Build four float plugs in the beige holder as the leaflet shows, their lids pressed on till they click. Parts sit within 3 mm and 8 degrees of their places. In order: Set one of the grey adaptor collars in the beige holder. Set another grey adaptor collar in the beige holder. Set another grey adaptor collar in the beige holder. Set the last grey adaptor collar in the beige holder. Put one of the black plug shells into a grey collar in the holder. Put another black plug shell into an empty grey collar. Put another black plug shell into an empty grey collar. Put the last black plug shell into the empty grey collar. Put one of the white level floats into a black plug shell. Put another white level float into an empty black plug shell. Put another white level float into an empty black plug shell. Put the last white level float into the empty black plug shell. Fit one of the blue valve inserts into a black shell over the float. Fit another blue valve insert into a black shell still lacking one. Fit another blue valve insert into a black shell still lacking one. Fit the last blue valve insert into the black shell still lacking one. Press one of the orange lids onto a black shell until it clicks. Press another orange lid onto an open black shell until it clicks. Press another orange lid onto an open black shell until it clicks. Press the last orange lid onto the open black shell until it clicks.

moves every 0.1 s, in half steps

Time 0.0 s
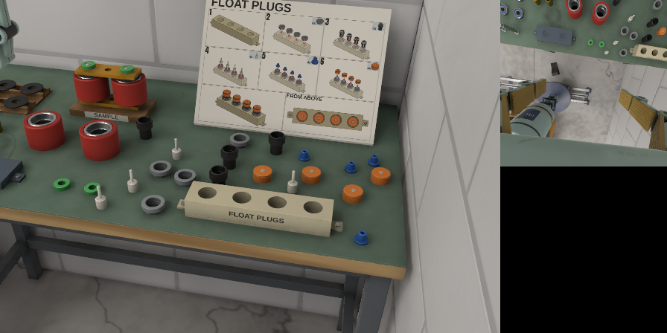C535 R393578421500600500598500482176e319430354

hold
B500497500
B500490500
B500479500
B500468500
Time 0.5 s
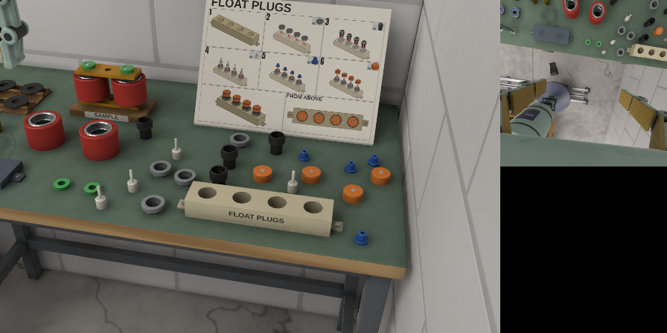C535 R398578420501600500598499482176e322429353

B499458500
B499450500
B500444500
B500439500
B499435500
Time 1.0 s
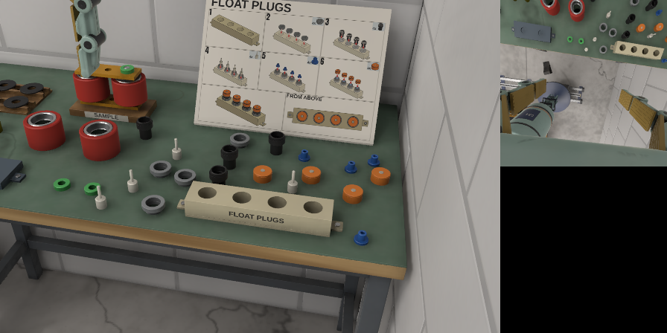C535 R426578414500600500598500482176e348429348

B499434500
B500434500
B500437500
B499441500
B499447500
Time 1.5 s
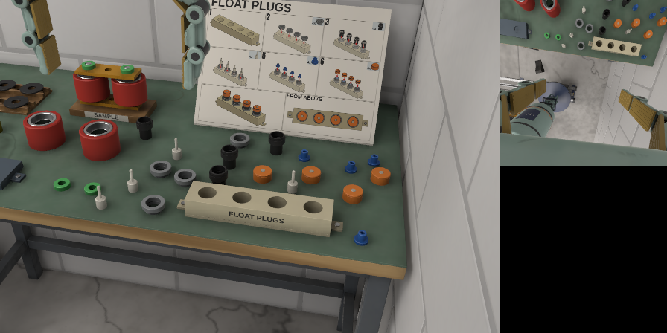C535 R458578408500600500598500481176e381430341

B500454500
B500463500
B499473500
B500484500
hold
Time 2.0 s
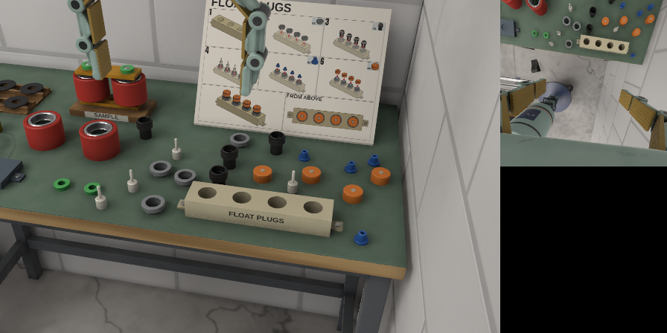C535 R473578405499600500598501481176e399430338

hold
hold
hold
hold
hold
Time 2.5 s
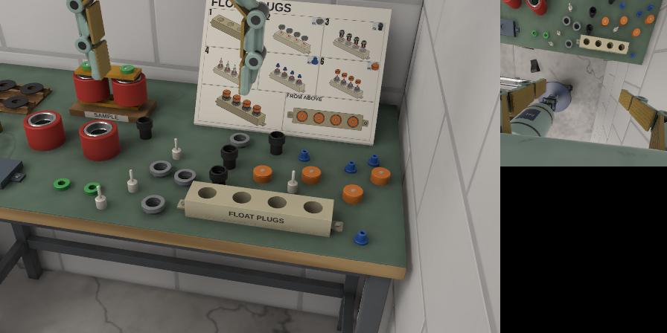C535 R473578405500600500598500482176e399430338

hold
R495512509500500500460
R491526519500500500460
R485546533500500500460
R481560543500500500460
R474574550500500500460
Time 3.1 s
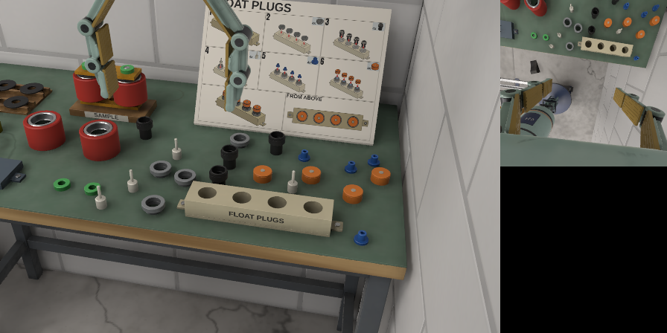C535 R470586411500600499598500481148e402432344

R472582556500500500460
R472584556503500500460
R472584559503500500460
R473584557503500500460
R472586559503500500467
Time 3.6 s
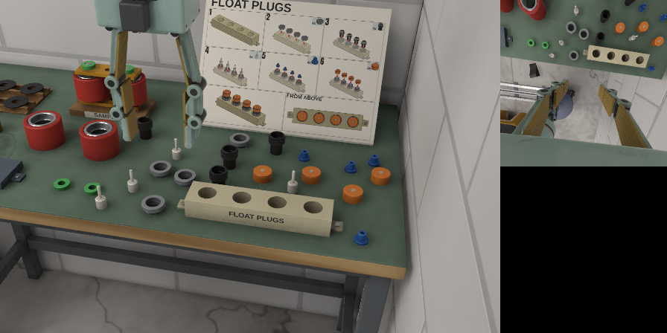C535 R463608426500600498598500481076e409441363

R472588556
R473588554
R475588556
R477586553
R477580547
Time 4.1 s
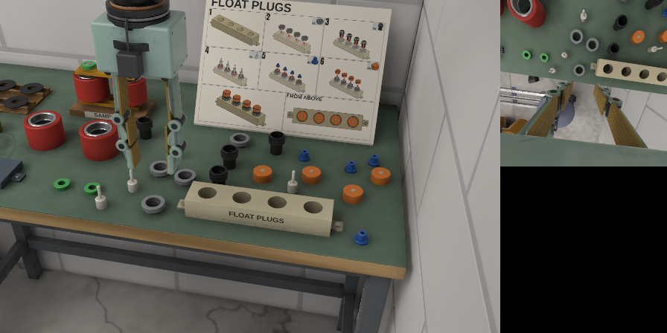C535 R456631440500600498598500481057e415453383

R483572539
R488558527
R492546517
R496526507
R500512503
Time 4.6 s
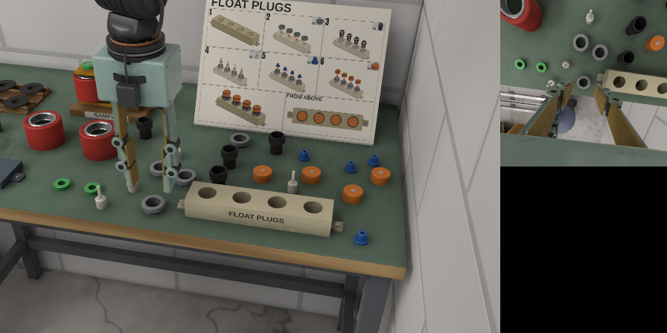C535 R453646447500600499598500481057e418462394

R501504499
hold
hold
hold
hold
R499514501
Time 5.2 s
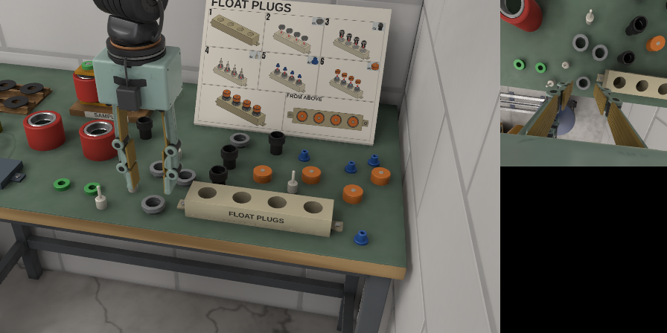C535 R453646447500600500598500481057e418462393

R499526501
R499534501
R500532500
R500532500
R500532500
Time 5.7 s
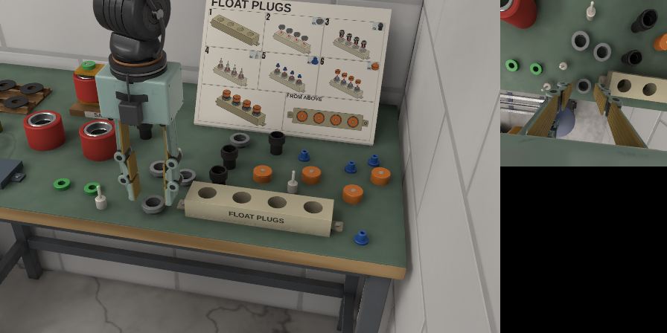C535 R453654447500600499598500481057e421467398

R500522500
R500512500
hold
hold
hold
R500500500500500500478
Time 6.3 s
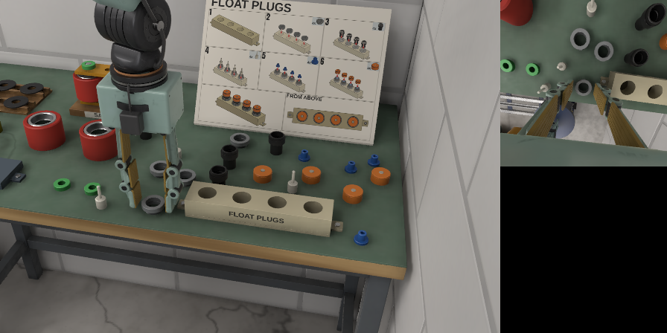C535 R453657447500600500598500481057e422469400

hold
hold
hold
hold
hold
R500498500
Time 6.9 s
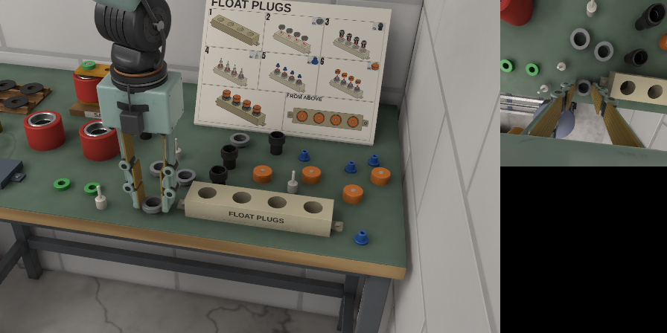C535 R453657447500600500598500481043e422469400

R500486500
R503470500
R514450500
R531440502
R558440503
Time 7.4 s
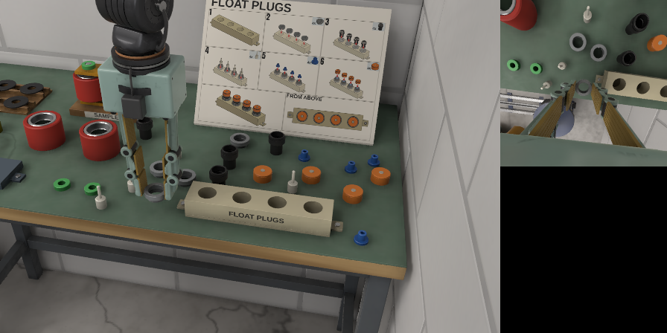C535 R456648447500600500598500481043e420464394

R582450503
R591474503
R585494503
R564514503
R540522502
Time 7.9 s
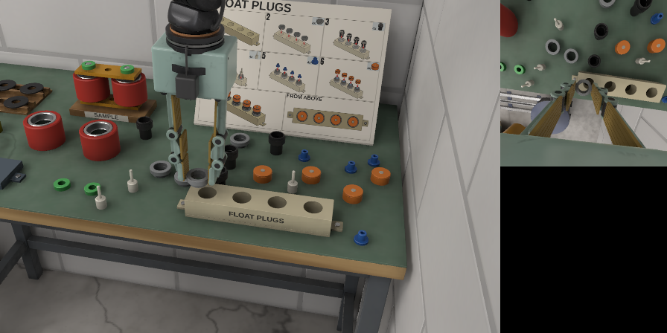C535 R475641448498600499598502481043e430466390

R521520501
R507514501
R500506500
hold
hold
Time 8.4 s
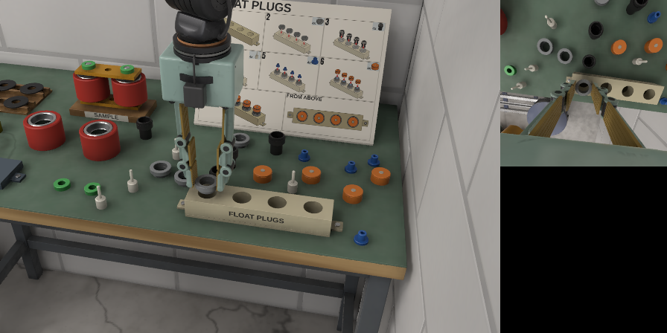C535 R479645448500600500598500481043e432468391

hold
hold
R500502500
R500504500
R500508500
R500508500
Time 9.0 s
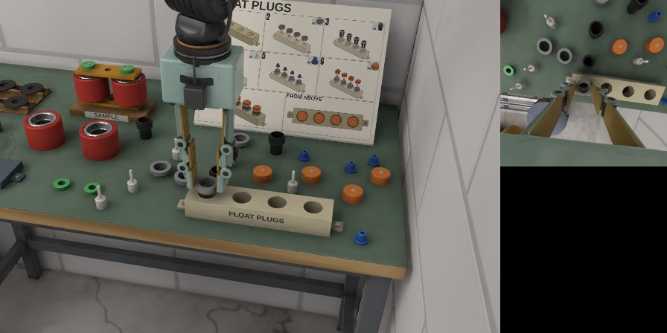C535 R479646448500600500598500481043e432469391

R500510500
R500510500
R500510500
R500510500
R500508500
